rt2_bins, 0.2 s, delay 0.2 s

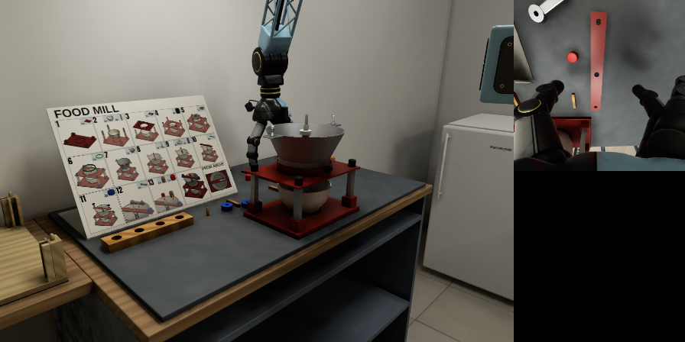R 708 -306 95, -1 -5 -100, -29 -96 5, 125, tips 0 -77 177, 30 125 157, 0 72 178, -30 122 160. Base. Camera 175 722 393, 47 -83 -29, -87 -50 0

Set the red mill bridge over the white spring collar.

0 128 128 125 128 128 128 90 128 132 128 128 128 128 128 123 128 128 128 128 128 128 128
